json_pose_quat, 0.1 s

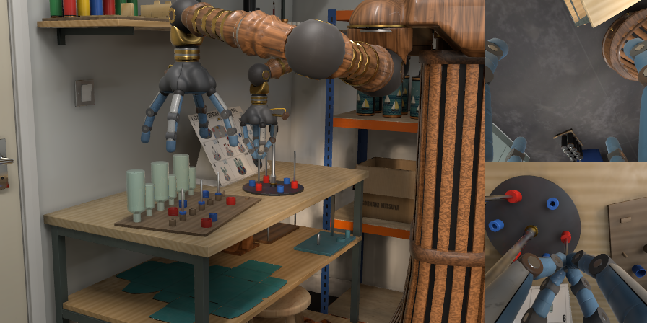R 535 -351 964, 0 0 -100, 89 46 0, 2, tips 0 -11 180, 11 0 180, -1 11 180, -11 -1 179. L 503 445 1135, 0 0 -100, 0 -100 0, 195, tips 0 110 179, 110 0 179, 0 -110 179, -110 0 179. Base. Camera -25 1847 1357, 27 -95 -18, -96 -27 0
{"right": {"position": [0.535, -0.351, 0.964], "rotation": [0.001, -0.519, -0.855, 0.000], "gripper": 0.002, "thumb": [0.000, -0.011, 0.180], "index": [0.011, 0.000, 0.180], "middle": [-0.001, 0.011, 0.180], "ring": [-0.011, -0.001, 0.179]}, "left": {"position": [0.503, 0.445, 1.135], "rotation": [0.000, -1.000, 0.000, 0.001], "gripper": 0.195, "thumb": [0.000, 0.110, 0.179], "index": [0.110, 0.000, 0.179], "middle": [0.000, -0.110, 0.179], "ring": [-0.110, 0.000, 0.179]}, "base": [0.000, 0.000, 0.000]}

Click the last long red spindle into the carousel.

{"right": {"position": [0.537, -0.344, 0.984], "rotation": [0.001, -0.521, -0.853, 0.000], "gripper": 0.003, "index": [0.012, 0.000, 0.179], "middle": [-0.001, 0.012, 0.180], "ring": [-0.012, -0.001, 0.179]}, "left": {"position": [0.503, 0.445, 1.136]}}
